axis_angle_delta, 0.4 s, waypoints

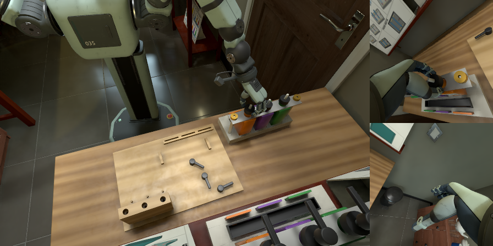R 476 -330 1239, 1 1 -100, 96 -29 0, 81, tips 13 -10 103, 18 89 104, 3 90 105, -11 90 102. L 400 509 949, -1 -1 -100, -73 -68 1, 33, tips 13 -17 105, 20 -62 105, 5 -62 105, -8 -34 55. Base. Camera 813 277 1536, -54 1 -84, 7 100 -3

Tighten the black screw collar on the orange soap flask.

right position: 0.1 -0.2 -0.1; rotation: 0.88 0.45 0.13 0.1
left position: 0.2 -0.2 0.0; rotation: 0.15 0.01 0.99 1.9; gripper: 1.3; thumb: 0.1 -1.2 -0.2; index: 0.0 0.4 -0.1; middle: 0.0 0.5 -0.2; ring: 0.0 0.0 -0.3
